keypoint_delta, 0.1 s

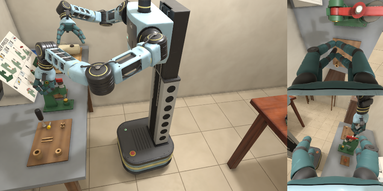R -377 472 982, 33 46 -83, -89 -15 -44, 112, tips 19 -66 131, 19 66 131, -19 66 131, -19 -66 131. L -452 604 702, -30 95 -6, 93 31 20, 0, tips 18 8 130, 19 -6 131, -19 -7 130, -19 7 130. Base. Camera 1574, 3 66 75, 100 -4 0

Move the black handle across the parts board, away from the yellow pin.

R500500500 L501490478534511516476494496t500519501i500479501m500480501r500520501 B500500500
